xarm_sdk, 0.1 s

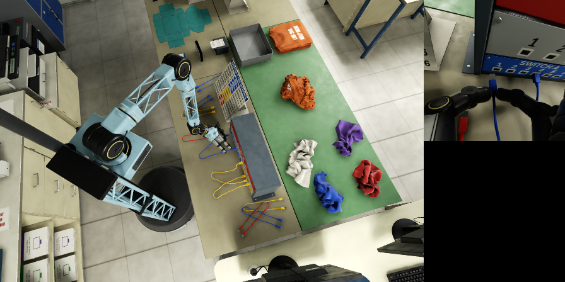R 567 -331 56, 37 -62 -69, -73 -66 19, 6, tips 0 -17 159, 30 127 155, 0 12 161, -30 120 161. Camera -26 -639 1659, 30 22 -93, 48 -88 -5
arm.set_servo_cartesian([566.9, -331.0, 55.5, 164.4, -43.9, -36.9])
arm.set_gripper_position(33)
arm.move_thumb(0.0, -16.8, 159.1)
arm.move_index(30.3, 126.7, 155.1)
arm.move_middle(0.0, 12.4, 161.5)
arm.move_ring(-30.3, 120.5, 160.7)

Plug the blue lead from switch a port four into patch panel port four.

arm.set_servo_cartesian([545.6, -341.4, 71.4, 164.4, -43.9, -37.4])
arm.set_gripper_position(0)
arm.move_thumb(0.0, -4.9, 151.2)
arm.move_index(30.3, 126.0, 155.6)
arm.move_middle(0.0, -6.5, 149.2)
arm.move_ring(-30.3, 125.3, 155.9)
